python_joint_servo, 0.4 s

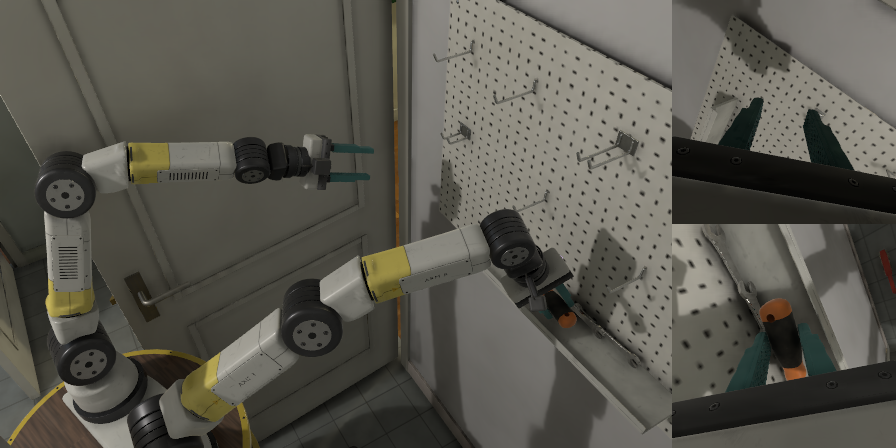R joints 22 44 -32 31 19 72 84, 719 -612 1209, 41 -29 -87, -71 49 -50, 34. L joints -12 16 17 94 -35 5 -48, 736 -129 1320, 81 -47 -34, 45 13 89, 49. Camera -24 -811 2135, 49 52 -70, 66 -74 -9
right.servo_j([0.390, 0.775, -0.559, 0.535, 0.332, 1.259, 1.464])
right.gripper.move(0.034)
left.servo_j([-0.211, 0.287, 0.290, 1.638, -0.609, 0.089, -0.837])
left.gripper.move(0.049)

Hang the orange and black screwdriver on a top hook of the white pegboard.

right.servo_j([0.252, 0.524, -0.577, 0.988, 0.263, 1.011, 1.314])
right.gripper.move(0.000)
left.servo_j([-0.453, 0.337, -0.029, 1.694, -0.611, -0.232, -0.887])
